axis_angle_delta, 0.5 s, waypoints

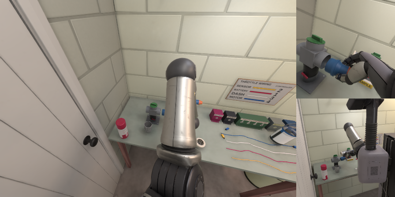R 230 -539 110, 59 -6 -80, 33 -89 31, 28, tips 13 18 104, 18 58 105, 4 58 106, -10 56 103. Base. Head -57 41. Camera 95 -73 643, 41 -63 -66, -84 -54 0

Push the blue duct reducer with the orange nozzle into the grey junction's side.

position: 0.4 0.1 0.0; rotation: 0.35 -0.94 -0.01 1.7; gripper: 1.3; thumb: 0.2 3.2 -1.2; index: -0.1 -1.7 -0.6; middle: 0.0 -1.0 -0.4; ring: 0.0 -0.5 -0.2
base: 0.0 0.0 0.0
